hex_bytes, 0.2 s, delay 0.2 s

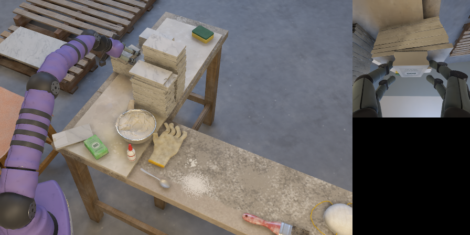R -218 1128 1286, 46 72 53, -75 0 66, 72, tips 19 -44 147, 18 44 147, -18 42 147, -18 -45 147. Camera 1245, -1 78 63, 100 1 0

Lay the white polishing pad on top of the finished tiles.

7907BA6708008008005E68007D880080082980080082D8018007DA800
